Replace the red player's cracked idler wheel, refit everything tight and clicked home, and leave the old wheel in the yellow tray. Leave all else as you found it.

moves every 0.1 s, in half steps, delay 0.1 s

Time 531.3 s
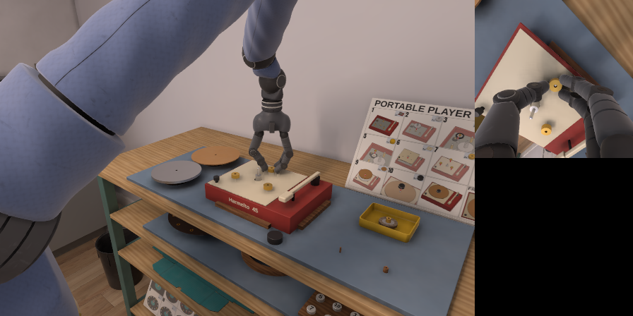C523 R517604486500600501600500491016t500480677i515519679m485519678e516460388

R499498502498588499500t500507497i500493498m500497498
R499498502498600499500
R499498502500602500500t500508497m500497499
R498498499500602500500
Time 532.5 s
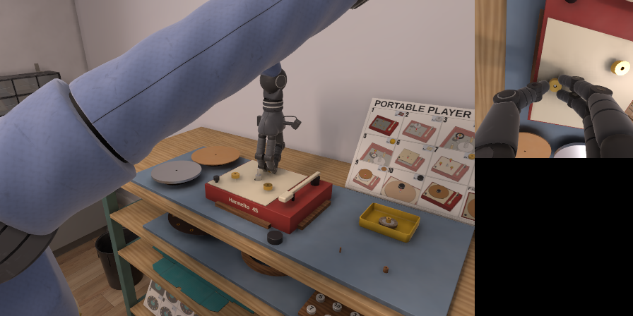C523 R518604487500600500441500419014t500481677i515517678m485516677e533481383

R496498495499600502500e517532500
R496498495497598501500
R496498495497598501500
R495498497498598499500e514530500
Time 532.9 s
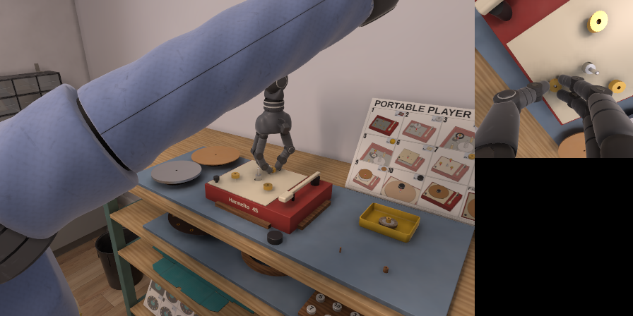C523 R519604487500600500402500480013t500481677i515517678m485517677e537487382

R495498497498598499500
R494498498500598500500e511526502
R493498500500598500500m500495499
R494498498499598502500
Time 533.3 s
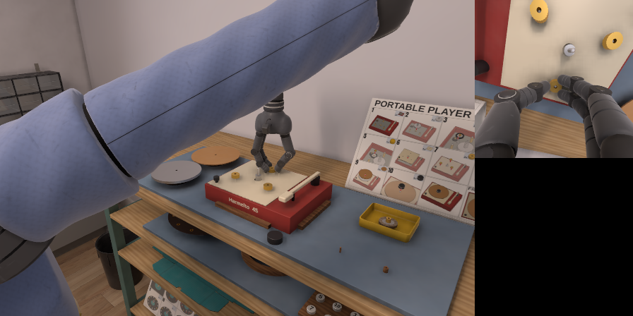C523 R519604486500600500414500551013t500482676i515516678m485518677e540492381

R496500499499598502500e511528502
R496498499500598500500
R494498501498598499500
R494500501500600500500e509528504
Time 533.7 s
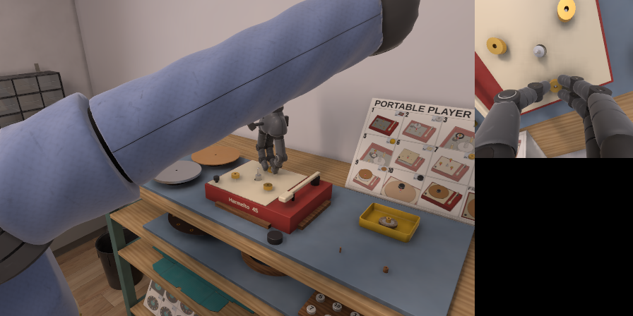C523 R518604486500600500470500595012t500482676i515516678m485518678e542497381

R496500502500598500500
R497498501500594500500e501510506
R497498501500590500500e494488501
R497498501500574500500
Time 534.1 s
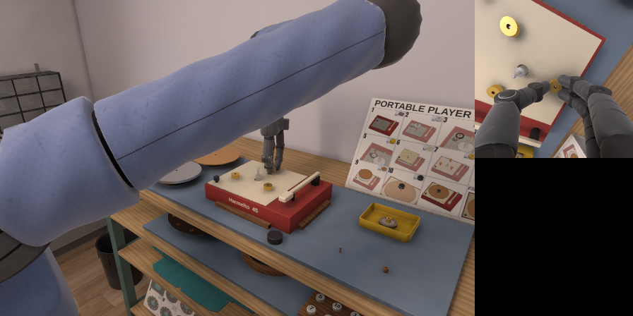C523 R518604486500600500541500591012t500482676i515516678m485518678e543501381

R498498499500540500500
R498500499500512500500
hold
R498498499
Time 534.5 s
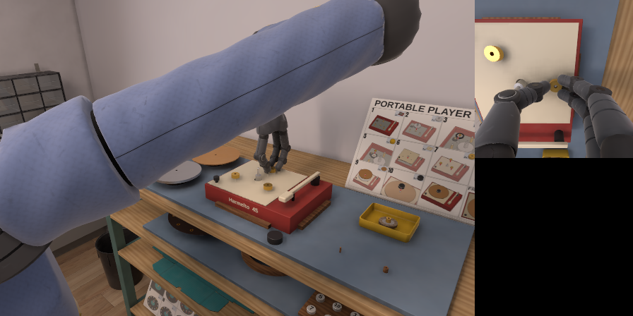C523 R517604486500600500570500572012t500482676i515516678m485518678e543500381

R497498501500500500500
hold
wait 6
R498498499500498500500t500506497i500497499e498498503
R498498499500488500500t500502499i500499499m500498499e493486503
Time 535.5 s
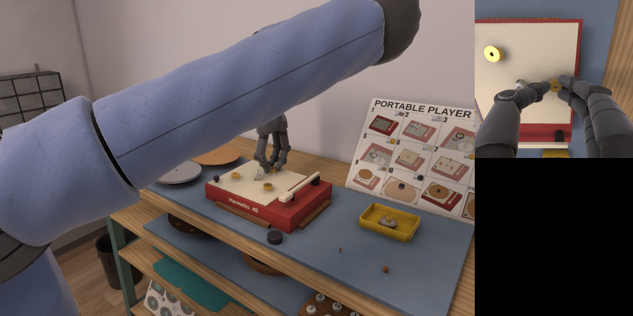C523 R517604486499600500570500572012t500482676i515516678m485518678e543500381

R498496499500456500500t500499500i500501500m500501500
R499496497501422498500t500498500i500502500m500502500e492480502
R498496499501406498500t500497500i500503500m500504500
R498496499500402500500t500496500i500504500m500505500e491480503
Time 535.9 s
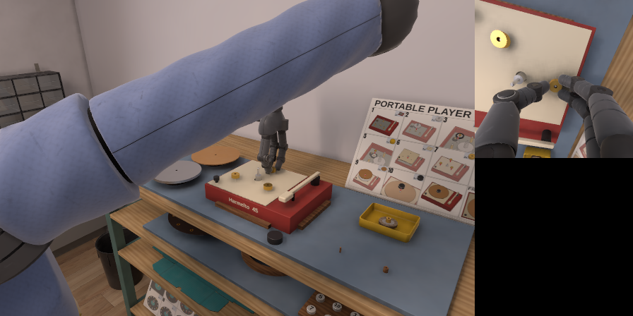C523 R518604486500600500544500590016t500481676i515518678m485519678e541496381

R500496500500402500500t500495500i500505500m500506500
R499496502500402500500i500504500m500502500e488478504
R497498501500404500500
R497496501500404500500e488478504
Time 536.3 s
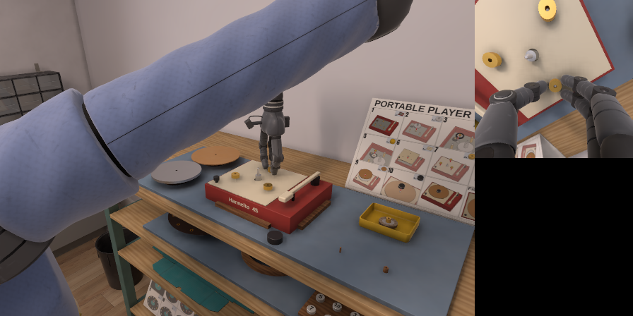C523 R518604486500600500473500596026t500476676i515523678m485524678e539491382

R498496499502402501500
R499496502502402501500e488476504
R500498500501402498500
R496498502501402498500e483474508
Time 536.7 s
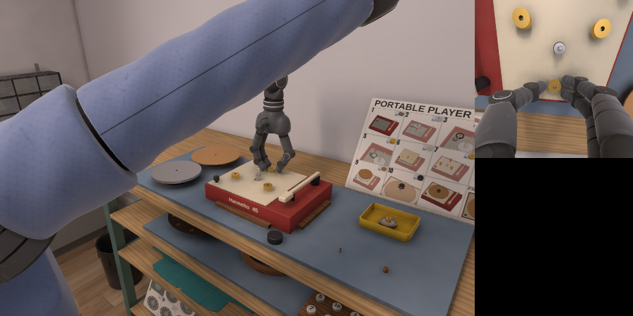C523 R518604486499600500416500554026t500475676i515523678m485524678e536485382

R496498502500400500500
R497496501500400500500e483476508
R497496501503400499500
R496496502503398499500e478472507
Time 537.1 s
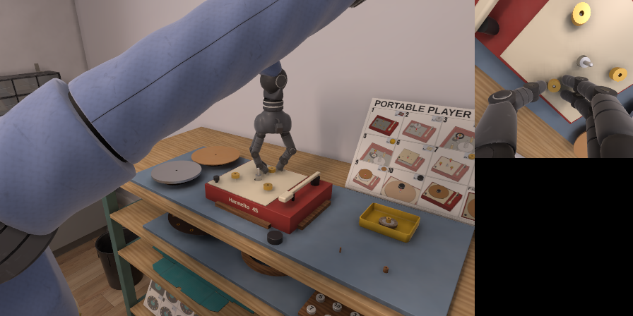C523 R519604486500600499402500483026t500475676i515524678m485524678e532479383

R496498502500398500500
R496496502500400500500
R496496499500400500500e477472509
R496496499503398499500
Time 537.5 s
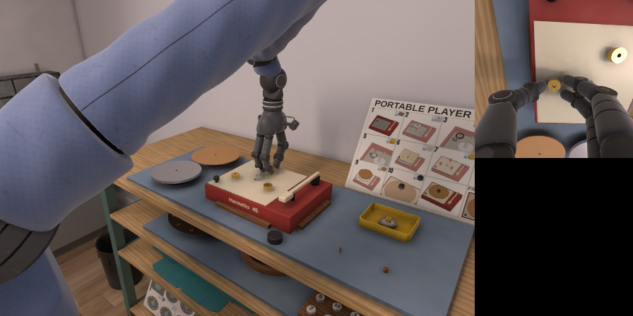C523 R518604487500600499441500420026t500475676i515524678m485524678e527473385

R496496499503398499500e473470511
R496498499500398500500
R494498501500398500500
R496498499502400501500e471474511
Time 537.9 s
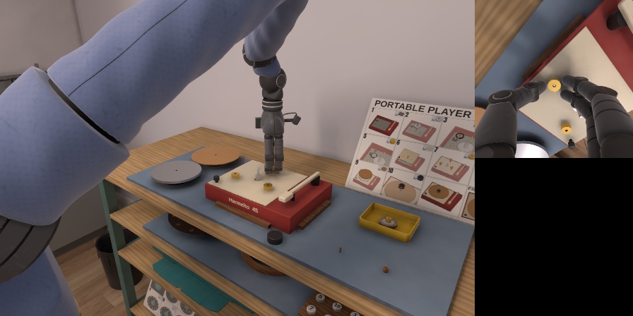C523 R518604487500600500513500401026t500475676i515524678m485524678e520465387

R495496497502398501500
R495496497503396499500
R497496498501396498500
R498496499500398500500e482490512
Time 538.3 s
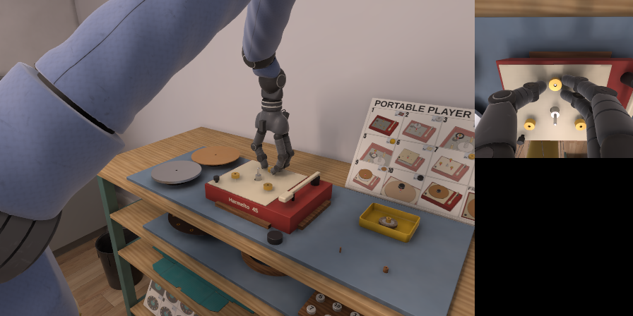C523 R517604487500600500578500438026t500475676i515524678m485524678e513458389

R496496499500404500500e498502506
R498500499500440500500
R498498499500478500500
hold
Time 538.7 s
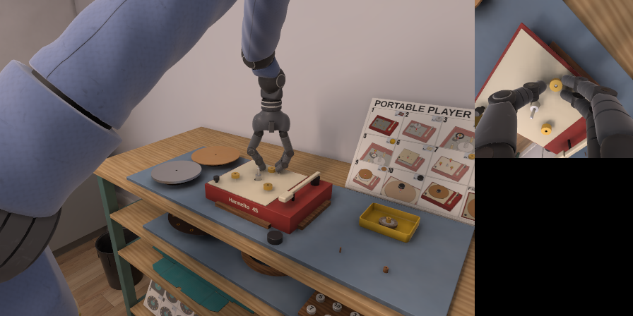C523 R517604486500600500600500497026t500475676i515524678m485524678e510456390

R496496499500500500500
Rt500503500i500497500m500498500
R498498499t500505500i500495500m500496500e513514499
R498500499500502500500e521520497
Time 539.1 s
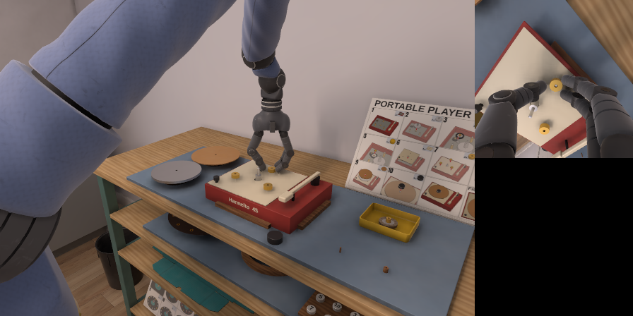C523 R517604486500600500600500498024t500476676i515522678m485523678e510456390

R498502499500504500500t500504500i500495500m500496500e524522497
R497500501500508500500t500503500i500501500m500496500e524524497
R497498501500518500500t500501500i500499500m500499500e531530494
R497498501500530500500t500504498i500496498m500499499
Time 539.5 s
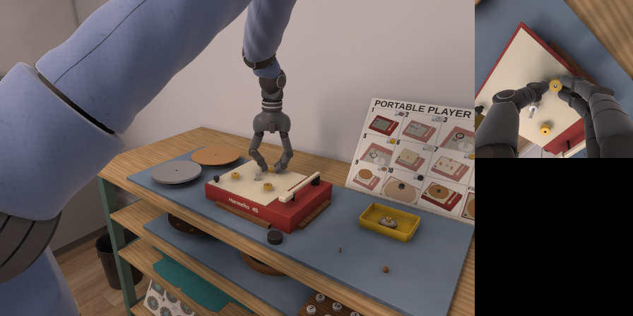C523 R518604486500600500600500494017t500480677i515520678m485518678e514459388

R497500501500558500500t500507497i500493498m500496498
R497498501498586499500
R497498501498600499500t500507498i500493499m500495499
R499498502498602499500i500494498m500497499
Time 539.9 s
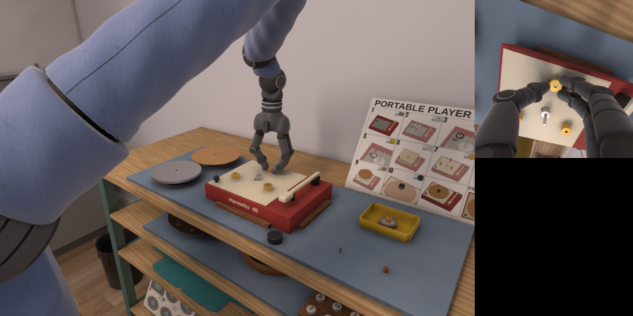C523 R517605487500600500585500447014t500482676i515518678m485517677e520465386

R498498499500602500500
R498498499500602500500e527538496
R498498499498602499500
R498498499498604499500
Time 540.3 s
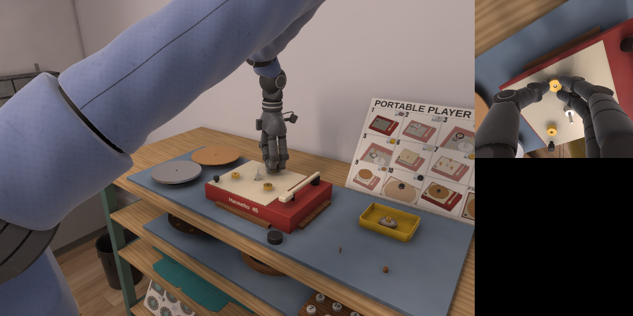C523 R518605487500600501525501403013t500481676i515517677m485516676e527472384

R498498499498604499500e524536500
R499498497499602502500
R498498496500600500500m500500501e520534499
R498500496498598499500t500509497i500494499m500499501
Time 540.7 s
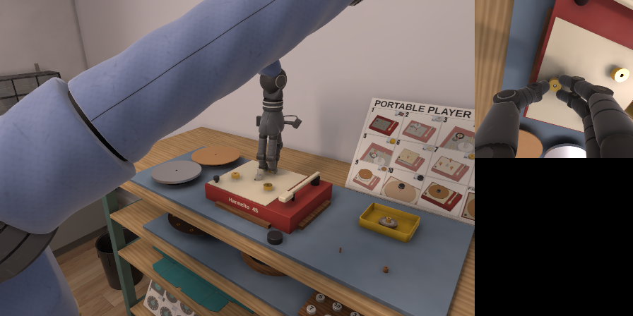C523 R518604487500600500450500413013t500481676i515517677m485515676e532479383

R498498496497598501500i500495499
R498500496497598501500m500499500e516532501
R498500496498598499500
R496500495498598499500
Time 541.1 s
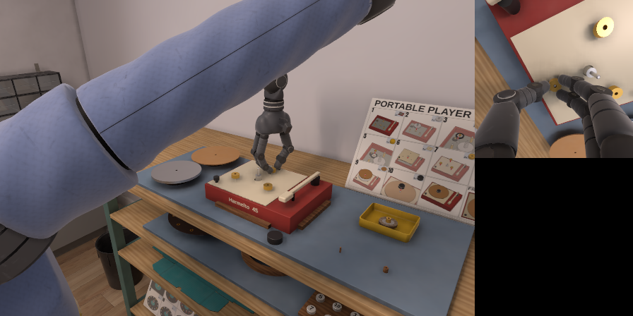C523 R519604487500600500405500469012t500481676i515517678m485515677e536486382

R495500497500598500500e516530498
R495500497500598500500
R493500496497598501500
R492500497497598501500e512530503
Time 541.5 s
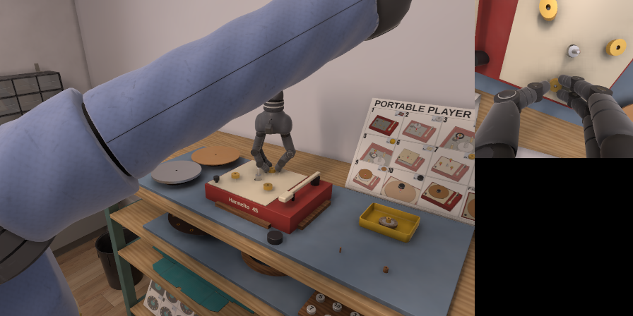C523 R519604486500600500409500541012t500482676i515517678m485516677e539491381

R494500498500598500500e511526502
R494500498500598500500
R494500498500598500500e509530504
R493500500499598502500
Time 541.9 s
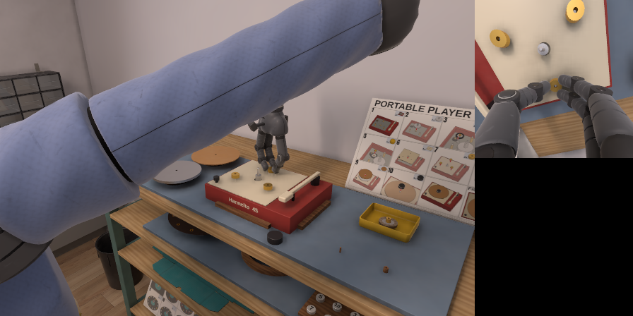C523 R518604486500600500460500592012t500483676i515517678m485517677e542497381

R493500500499598502500e508526503
R494500501500598500500
R494500501498594499500e502510504
R494500501498590499500e494488506
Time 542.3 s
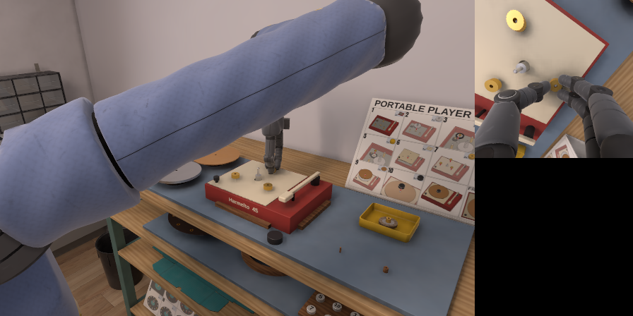C523 R518604486500600500532500595012t500483676i515517678m485517677e543501381

R496500502500578500500
R496500502500544500500
Ri500494498m500496499
hold
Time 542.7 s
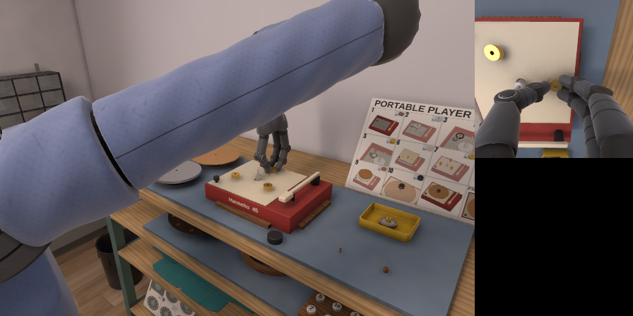C523 R518604486500600500570500572012t500483676i515517678m485517677e543500381

hold
R497498501500500500500
hold
hold
hold
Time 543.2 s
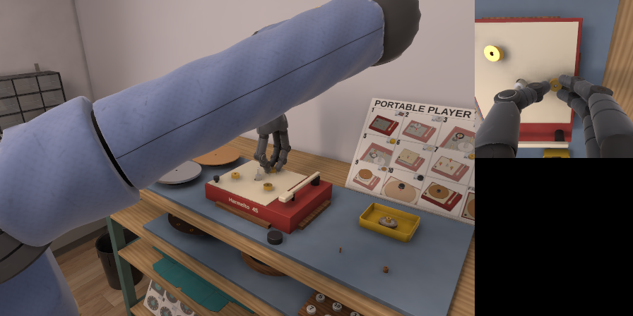C523 R518604486499600500570500571012t500483676i515517678m485516677e543501381

R497498501500500500500
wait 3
Rt500505498i500495498m500497499
Rt500502499i500498499m500499499
Rt500499500i500501500m500501500
Rt500498500i500502500m500502500
Rt500497500i500503500m500503500
Rt500496500i500504500m500505500
Rt500495500i500505500m500506500
Ri500503500
